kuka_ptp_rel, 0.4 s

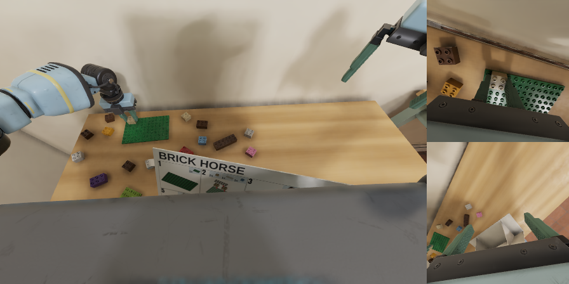R joints 134 68 -79 118 -71 110 -87, 400 -340 351, 0 0 -100, -65 -76 0, 110. L joints 106 38 -100 62 -90 71 -151, 617 336 28, 1 0 -100, 7 -100 0, 31. Torso joints 403. Base. Head -3 60. Camera 181 -3 550, 50 -3 -87, -5 -100 0

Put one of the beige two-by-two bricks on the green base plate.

R: PTP_REL {A1 -0.01, A2 0.05, A3 0.00, A4 0.07, A5 0.01, A6 -0.02, A7 0.02}
L: PTP_REL {A1 0.02, A2 0.17, A3 0.04, A4 0.22, A5 0.02, A6 -0.06, A7 0.03}
L: GRIP(48.1)
